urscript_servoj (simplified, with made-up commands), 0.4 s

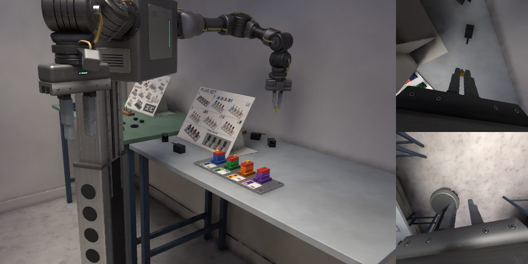R joints 41 119 -54 127 -70 12 -47, 202 -596 341, 0 1 -100, -44 -90 0, 28. L joints 98 54 -115 90 -71 4 46, 519 459 224, 0 1 -100, 98 19 0, 11. Torso joints 917. Base. Camera 557 -1112 503, -24 93 -26, 97 26 2
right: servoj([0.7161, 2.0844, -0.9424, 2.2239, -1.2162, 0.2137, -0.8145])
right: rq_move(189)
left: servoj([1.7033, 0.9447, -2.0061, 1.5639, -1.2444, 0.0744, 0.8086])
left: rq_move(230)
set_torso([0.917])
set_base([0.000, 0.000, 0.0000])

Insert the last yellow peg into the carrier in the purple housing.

right: servoj([0.7147, 2.0886, -0.9335, 2.2214, -1.2215, 0.2233, -0.8171])
left: servoj([1.6333, 0.7464, -1.9649, 1.7338, -1.2130, -0.0084, 1.1787])
left: rq_move(255)
set_torso([0.914])
set_base([0.000, 0.000, 0.0002])
